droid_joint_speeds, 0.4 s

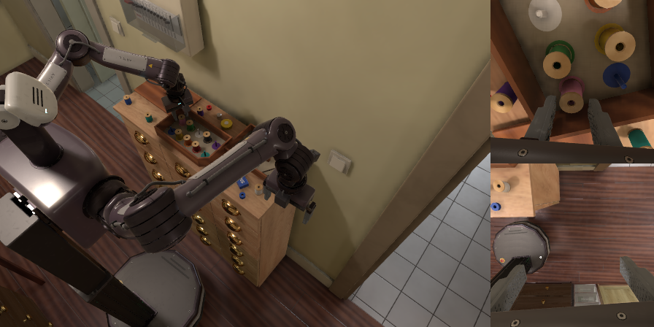R joints 7 140 -15 96 -78 49 91, 349 -529 279, 0 0 -100, 0 -100 0, 110. L joints 113 11 -126 81 -68 21 -140, 557 98 56, 6 13 -99, -89 45 0, 37. Torso joints 882. Base. Camera -35 -699 1087, 44 35 -83, 59 -81 -2

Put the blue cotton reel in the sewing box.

[-0.01, 0.00, 0.01, 0.00, 0.00, 0.00, 0.01, 0.00, 0.21, 0.46, 0.01, 0.27, -0.13, 0.06, 0.05, 0.66, 0.000, 0.000, 0.000, 0.000]
